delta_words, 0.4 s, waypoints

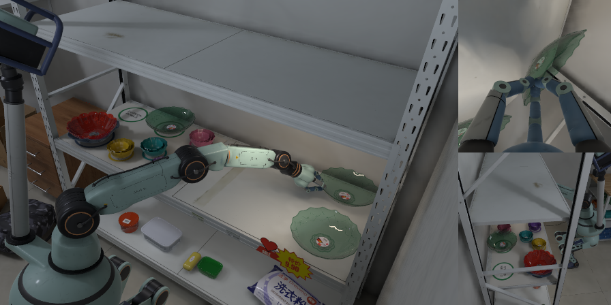R 410 995 1189, 78 61 14, 60 -79 12, 0, tips 0 -9 146, 6 4 146, -5 4 146. Base. Camera 1070, 2 58 82, 100 -4 0

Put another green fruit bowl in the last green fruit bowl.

R left 1 up 86 near 1 tipaway 1 cw 1 tipright 3 open 25t500522486i474484478m526484477 B500500500
